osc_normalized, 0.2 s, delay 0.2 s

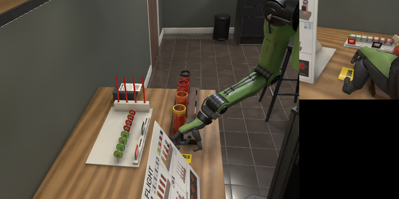R 402 -226 877, 32 37 -87, 75 -66 0, 32, tips 15 15 109, 16 80 109, 6 44 74, -10 40 66. Base. Camera 866 418 1644, -37 -75 -55, -88 48 -6

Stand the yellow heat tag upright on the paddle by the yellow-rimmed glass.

[0.000, -0.003, -0.006, 0.000, 0.000, 0.000, 0.33, 0.000, 0.000, 0.000, 0.000, 0.000, 0.000, 0.000, 0.000, 0.000, 0.000, 0.000, 0.000, 0.000, 0.000, 0.000]
